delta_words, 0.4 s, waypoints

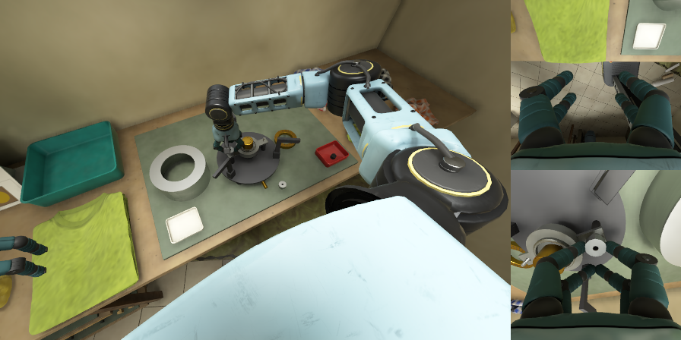R -93 535 425, -1 98 17, -99 2 -13, 22, tips 18 -19 131, 19 19 131, -19 6 127, -19 -7 127. L -407 351 11, 2 100 1, 89 -2 46, 62, tips 19 39 131, 19 -39 131, -19 -39 131, -19 39 131. Base. Head -34 59. Camera 664, 0 86 51, 100 0 0

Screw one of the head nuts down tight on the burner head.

R left 11 up 1 near 7 tipnear 1 ccw 45 tipleft 3 open 11t500494500i500506500m500509501r500492501 L right 0 tipaway 0 open 1t500500500i500500500m500500500r500500500 B500500500
